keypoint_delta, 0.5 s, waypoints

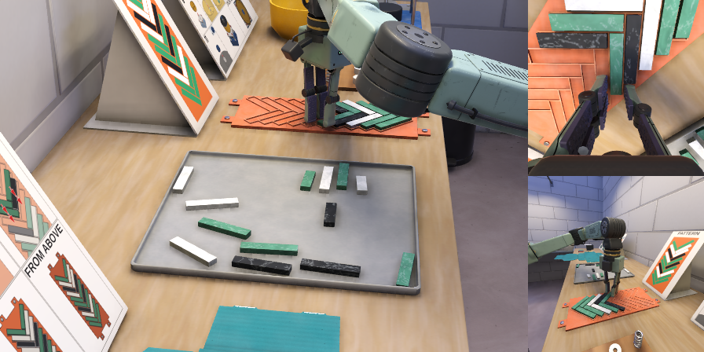R 105 556 1306, 0 100 -1, 60 -1 -80, 21. Base. Camera 586, 0 46 89, 100 -1 0

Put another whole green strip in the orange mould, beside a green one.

R504469423493500491509500507
